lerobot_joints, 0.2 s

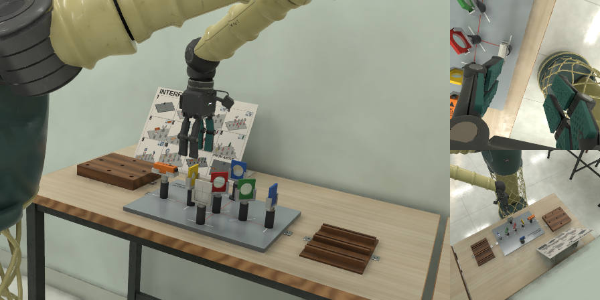R joints 123 38 46 128 99 58 -26, 565 -130 232, 0 0 -100, -97 -24 0, 66. Torso joints 823. Base. Camera -357 -963 590, 75 60 -28, 64 -76 9
{"j1.pos": 123.3, "j2.pos": 38.1, "j3.pos": 46.3, "j4.pos": 128.2, "j5.pos": 98.7, "j6.pos": 58.2, "j7.pos": -26.2, "grip.pos": 59, "t1.pos": 822.6, "forward.pos": 0.0, "left.pos": 0.0, "turn_left.pos": 0.0}

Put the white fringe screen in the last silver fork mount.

{"j1.pos": 126.5, "j2.pos": 40.4, "j3.pos": 46.1, "j4.pos": 133.0, "j5.pos": 99.7, "j6.pos": 59.5, "j7.pos": -24.7, "grip.pos": 90, "t1.pos": 822.6, "forward.pos": 0.0, "left.pos": 0.0, "turn_left.pos": 0.0}
